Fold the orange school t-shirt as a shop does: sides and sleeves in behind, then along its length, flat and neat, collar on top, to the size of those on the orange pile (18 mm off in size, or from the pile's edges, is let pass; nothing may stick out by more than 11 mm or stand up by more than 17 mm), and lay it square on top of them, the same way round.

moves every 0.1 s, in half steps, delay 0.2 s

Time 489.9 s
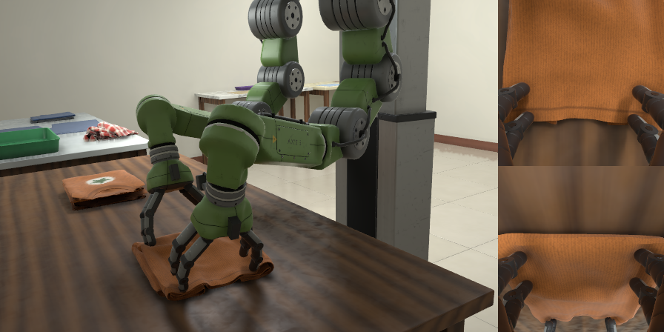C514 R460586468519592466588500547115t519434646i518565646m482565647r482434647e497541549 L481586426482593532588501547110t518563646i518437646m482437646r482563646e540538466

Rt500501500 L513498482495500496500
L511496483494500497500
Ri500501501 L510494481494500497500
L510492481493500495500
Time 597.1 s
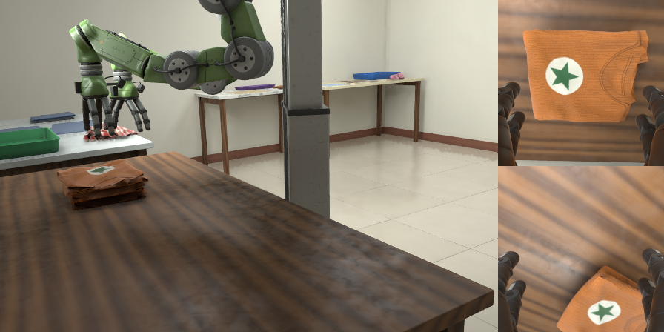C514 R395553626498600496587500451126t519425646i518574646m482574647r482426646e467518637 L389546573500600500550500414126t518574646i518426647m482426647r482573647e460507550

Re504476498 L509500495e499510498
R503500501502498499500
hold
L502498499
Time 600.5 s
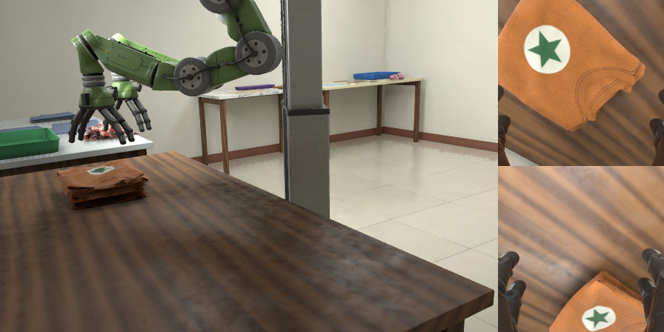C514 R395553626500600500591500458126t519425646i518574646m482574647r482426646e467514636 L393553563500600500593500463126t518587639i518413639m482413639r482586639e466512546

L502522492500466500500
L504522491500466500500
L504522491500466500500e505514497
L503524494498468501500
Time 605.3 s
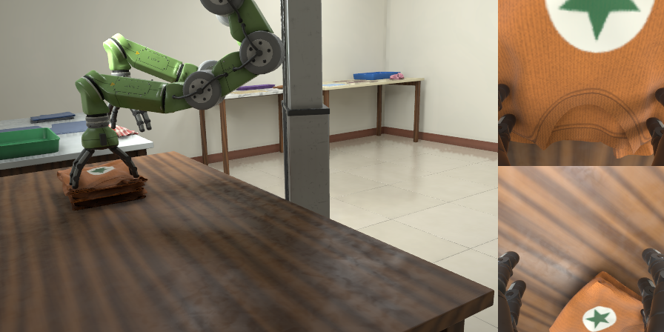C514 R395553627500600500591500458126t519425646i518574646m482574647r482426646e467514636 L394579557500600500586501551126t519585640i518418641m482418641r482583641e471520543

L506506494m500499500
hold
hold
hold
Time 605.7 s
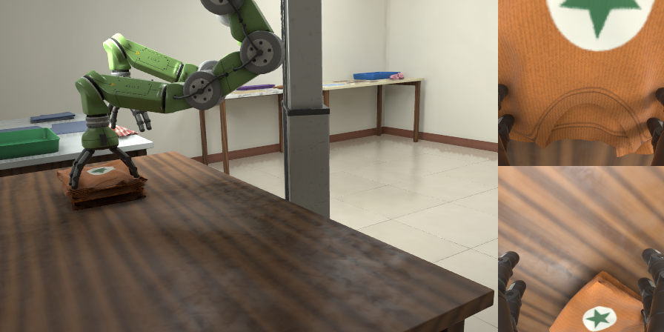C514 R395553627500600500591500458126t519425646i518574646m482574647r482426646e467514636 L395579556500600500586500551126t519585640i518416641m482417641r482584640e471520543

L504504495
L506502494r500500501
hold
L506502494
L506502494
L506502494r500499500
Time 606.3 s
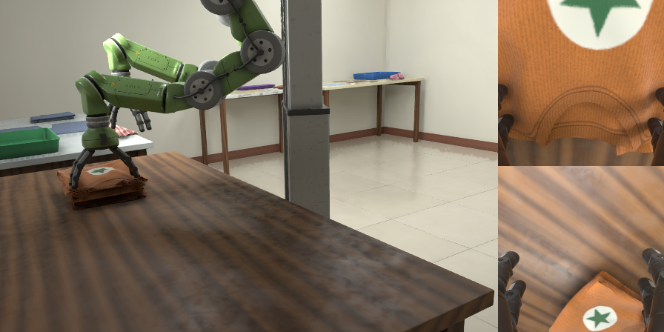C514 R395553627500600500591500458126t519425646i518574646m482574647r482426646e467514636 L395579556500600500586500551126t519585640i518416641m482417641r482584641e471520543

L508502494
L507502492
hold
L504502495
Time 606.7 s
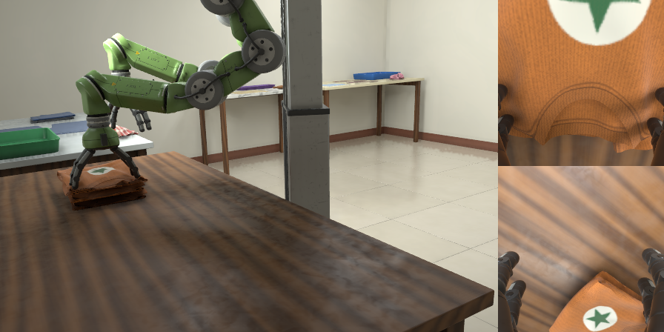C514 R395553627500600500591500458126t519425646i518574646m482574647r482426646e467514636 L396579555500600500586500551126t519584640i518416641m482417641r482584640e472520543

L504502495
hold
hold
L505500497
L505496497
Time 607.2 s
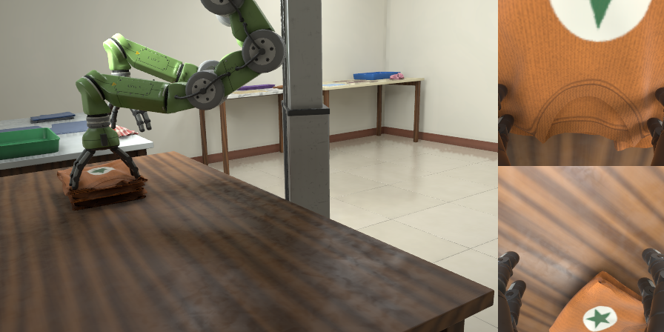C514 R395553627500600500591500458126t519425646i518574646m482574647r482426646e467514636 L396579554500600500586500551126t519585640i518416641m482417641r482584640e472520543

L504492498
L501486502
L498482505
L495482512
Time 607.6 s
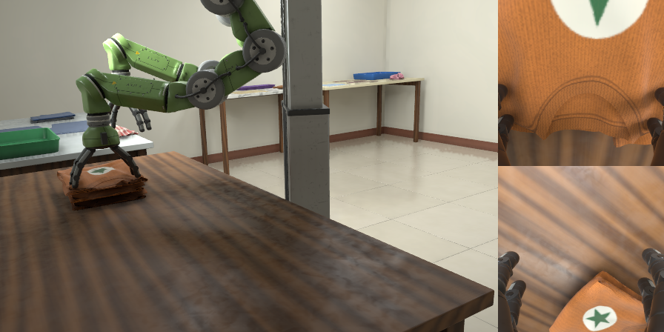C514 R395553626500600500591500458126t519425646i518574646m482574647r482426646e467514636 L396578554500600499586501551126t519584641i518416641m482417641r482584640e472520543

L488482524
L482484534t500503498i500497498m500497498r500503498
L475492543m500496498
Re500498500 L473498546i500497498e464502517
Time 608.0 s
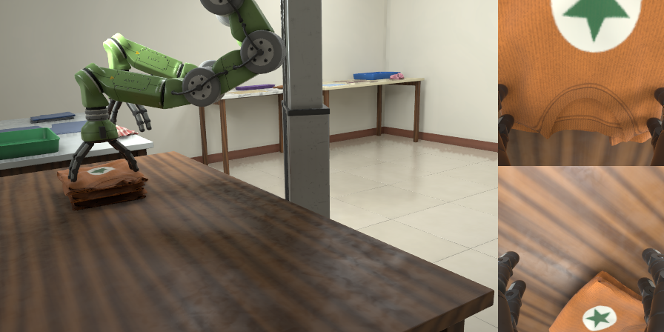C514 R395553626500600500591500458126t519425646i518574646m482574647r482426646e467514636 L394575557500600499586501551126t519584641i518416641m482417641r482584640e470518544

L476504544
L481510537
L488516524
L493520513
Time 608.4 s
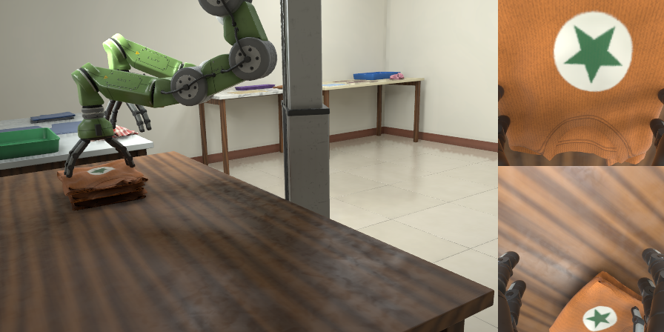C514 R395553626500600500591500458126t519425646i518574646m482574647r482426646e467514636 L389574567500600499586500551126t519587639i518413639m482413639r482587639e463517547

L500520504
L502516499
L504512498
L504508498
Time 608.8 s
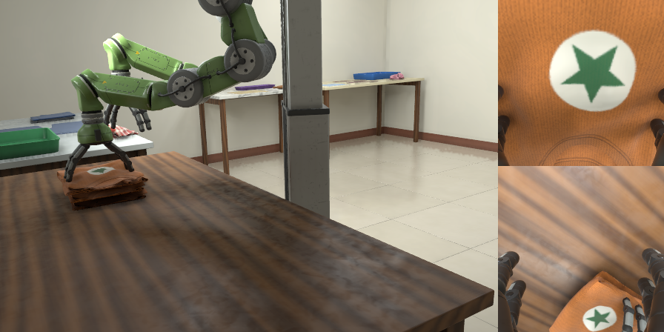C514 R395553626500600500591500458126t519425646i518574646m482574647r482426646e467514636 L387579570500600499586500551126t519587639i518413638m482413639r482587638e461518549

L504506498
L504506495m500501500
L507506492
L508506489
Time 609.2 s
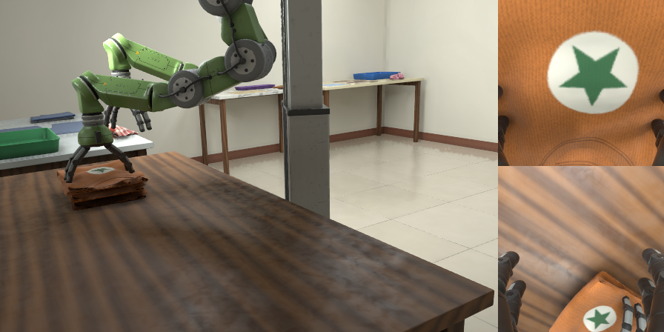C514 R395553627500600500591500458126t519425646i518574646m482574647r482426646e467514636 L387580570500600500586500551126t519588638i518413638m482412638r482587638e461519548

L511506487t499498501r500499501
L512504484
L512504484i500501501
L512506484m500501501r500498502
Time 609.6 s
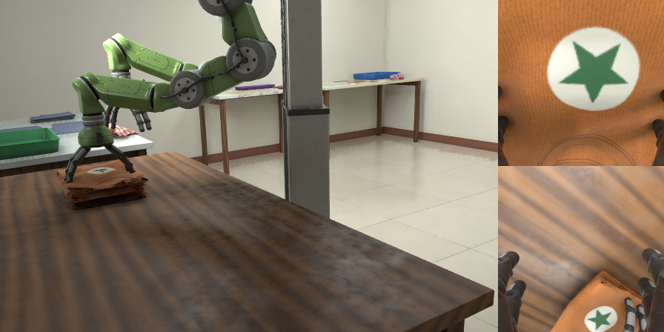C514 R395553627500600500591500458126t519425646i518574646m482574647r482426646e467514636 L388580568500600500586500551126t519588638i518412638m482412638r482588638e462519548

L512506484t499498501i500502501r500497502
L510504485
L510506488t499497502m500502501
L507506492r500497502
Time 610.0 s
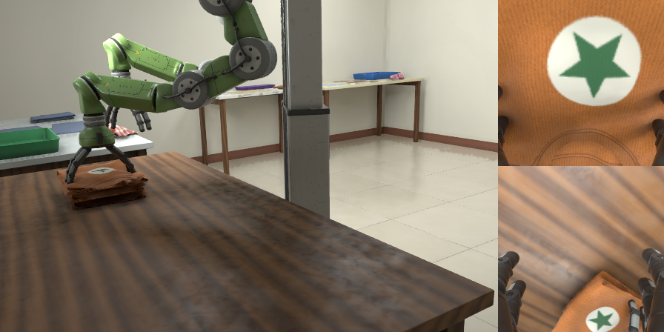C514 R395553627500600500591500458126t519425646i518574646m482574647r482426646e467514636 L389580566499600500586500551126t518588638i518413638m482412638r482588638e464520547

Lt500498502
Lt500498501r500496501
hold
Lr500496501
hold
Lr500497502
hold
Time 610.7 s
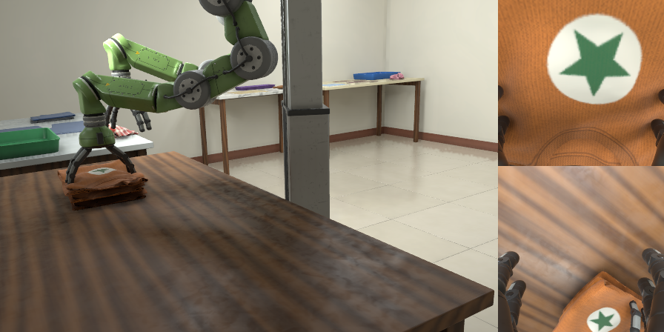C514 R395553627500600500591500458126t519425646i518574646m482574647r482426646e467514636 L389580565500600500586500551126t518587639i518413638m482413638r482587638e465520546

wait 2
L504500495
L504492495
L504480498t500498501m500501501r500497502
L503468501
L502458504t500501500m500499500r500501500
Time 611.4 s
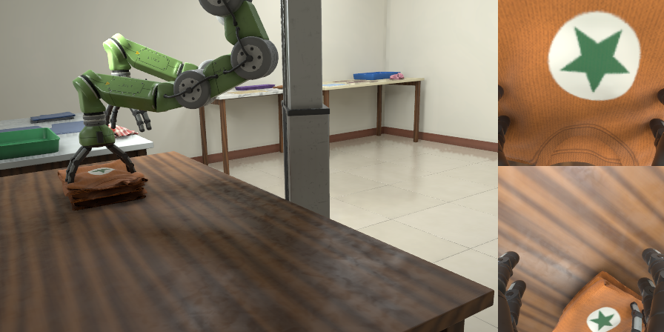C514 R395553627500600500591500458126t519425646i518574646m482574647r482426646e467514636 L390579565500600500586500551126t518586639i518413639m482414639r482586639e465519546

L499450507i500499500r500502499
L494446510t500502499
L491444514r500502499
L491446516
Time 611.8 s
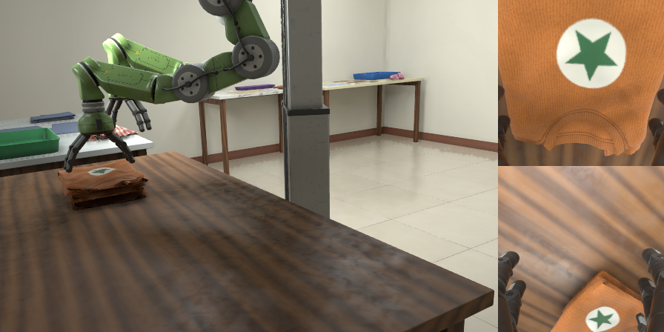C514 R395553626500600500591500458126t519425646i518574646m482574647r482426646e467514636 L389569566499600499586501551126t518586639i518413639m482413639r482586639e464516546

Re498498501 L489450522e476482510
L486454525e471488513
L486458528e471482513
L486466528502500499500e472476515
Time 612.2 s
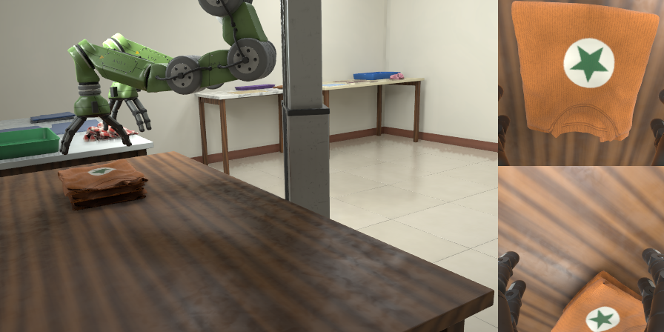C514 R395553626500600500591500458126t519425646i518574646m482574647r482426646e467514636 L387558570499600499586501551126t518587638i518413639m482413639r482587639e460510548

L485472531e472480515
L486478528
L486482525500500500500
L489488522
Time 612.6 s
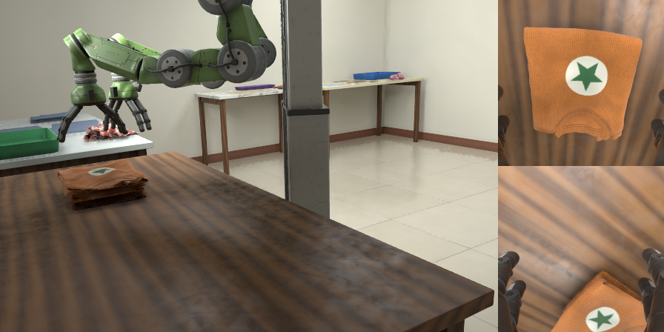C514 R395553627500600500591500458126t519425646i518574646m482574647r482426646e467514636 L383551577500600500586500551126t518587638i518413639m482413639r482587639e455506552

L492492518
L495494512
L498494508
hold
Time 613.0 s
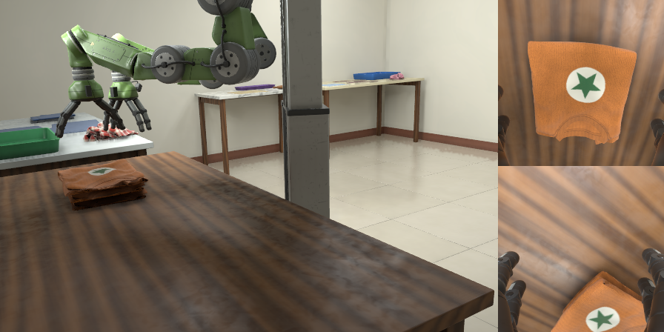C514 R395553627500600500591500458126t519425646i518574646m482574647r482426646e467514636 L380549581500600500586500551126t518587638i518413639m482413639r482587639e451503554

hold
L502500499
hold
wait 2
L502504499
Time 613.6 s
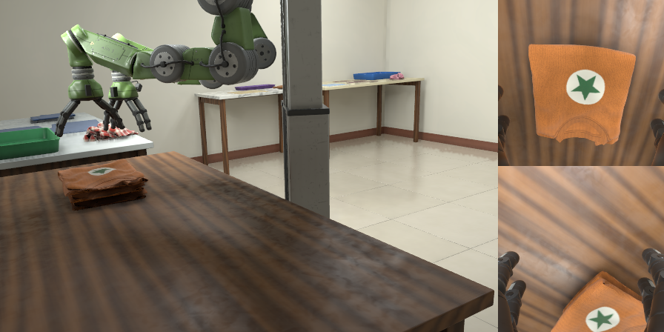C514 R395553627500600500591500458126t519425646i518574646m482574647r482426646e467514637 L380548582500600500586500551126t518587638i518413639m482413639r482587639e450503555

L504512498
L504524495
L505532493
L507542492
L507550492
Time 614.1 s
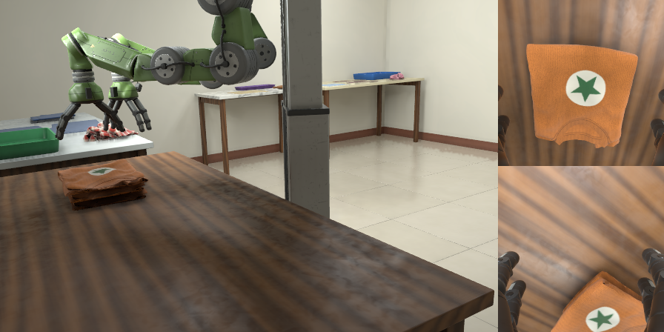C514 R395553627500600500591500458126t519425646i518574646m482574647r482426646e467514636 L380550582500600500586500551126t518587638i518413639m482413639r482587639e450505555

L505554493
L507554492
L505552493
L504550495
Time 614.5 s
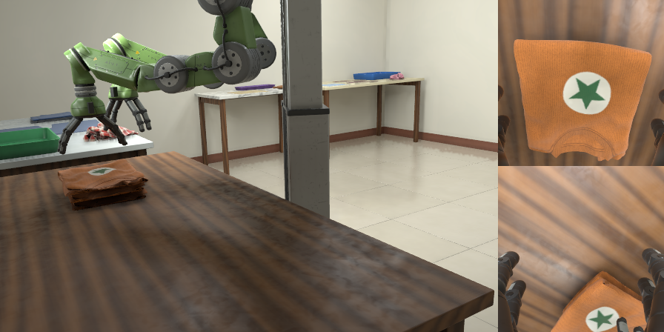C514 R395553627500600500591500458126t519425646i518574646m482574647r482426646e467514636 L381562580501600500586500551126t518587638i518413639m482413639r482587639e452510554

L505546497499500503500
L505540497
L504530498
L502524499
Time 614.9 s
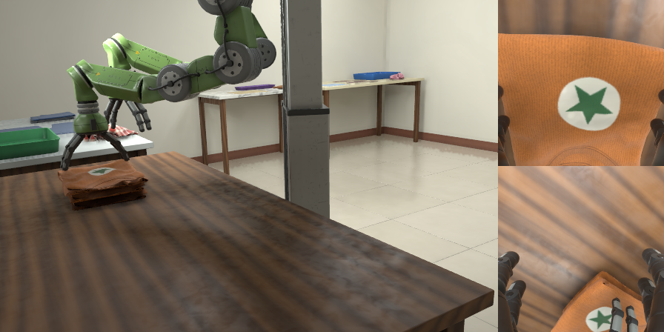C514 R395553627500600500591500458126t519425646i518574646m482574647r482426646e467514636 L382572579501600500586500551126t518587638i518413639m482413639r482587639e454516553

L502516499
L502510499
L504506498
L504504495i500501500r500499500
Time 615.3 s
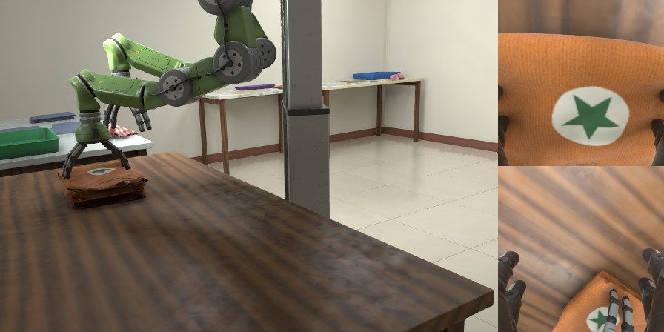C514 R395553627500600500591500458126t519425646i518574646m482574647r482426646e467514636 L382579579500600499586501551126t518587638i518413639m482413639r482587639e454518553

L505502493t500499501m500501500
L508502489t500498501
L511502487
R502498499 L512502484t500498501
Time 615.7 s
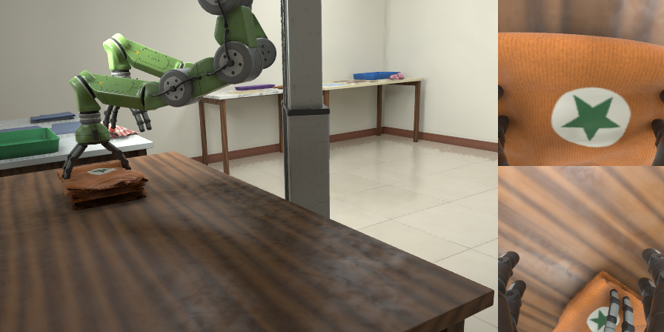C514 R395553627500600500591500458126t519425646i518574646m482574647r482426646e467514636 L382580578500600500586501551126t518588638i518413639m482413639r482588638e455518552

L513502482
L513502482r500499501
L512502480
L514502479r500498501
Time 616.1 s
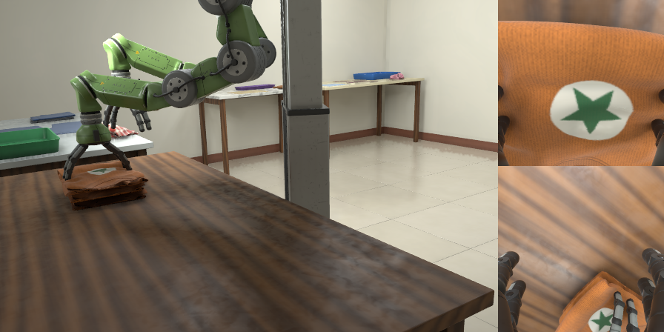C514 R395553627500600500591500458126t519425646i518574646m482574647r482426646e467514637 L384580575499600500586501551126t519587638i518413638m482413638r482588638e457519551

L513502482
L512502484r500498501
L510502485
L510502485
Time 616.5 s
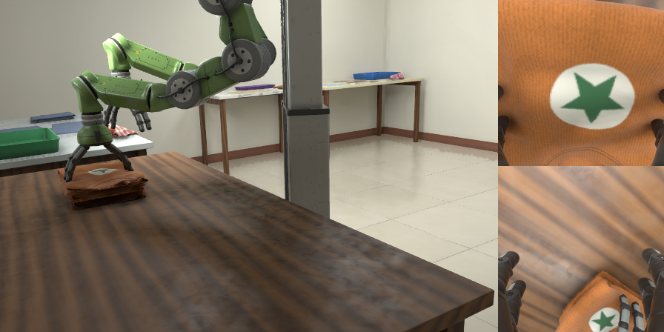C514 R395553627500600500591500458126t519425646i518574646m482574647r482426646e467514636 L386580572499600500586501551126t519587638i518413638m482413638r482587638e460520549

hold
L506502494
hold
hold
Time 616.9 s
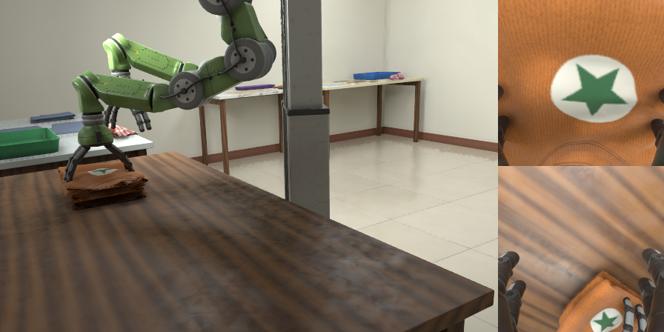C514 R395553627500600500591500458126t519425646i518574646m482574647r482426646e467514636 L387579569499600500586501551126t519587639i518413638m482413638r482587638e461520548

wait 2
Lr500498501
L504502495
L504500495
L504498495t499499500
L506498494r500499501
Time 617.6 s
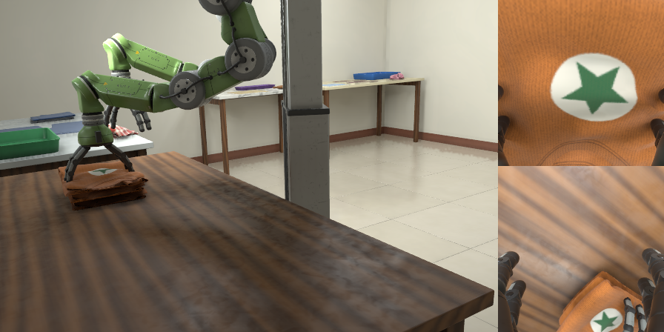C514 R395553627500600500591500458126t519425646i518574646m482574647r482426646e467514636 L387579569500600500586501551126t519587639i518413638m482413638r482587638e462520548

L507496492
L508496489t499499501
L509496486
L512496484
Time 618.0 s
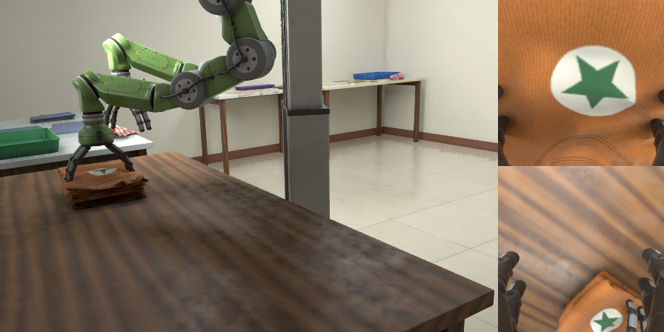C514 R395553627500600500591500458126t519425646i518574646m482574647r482426646e467514636 L388579568500600499586501551126t518586638i518413638m482413638r482586639e462520547

L513498482
L514500479t501500500r500501500
L512500480t501501499r500501499
L513500482
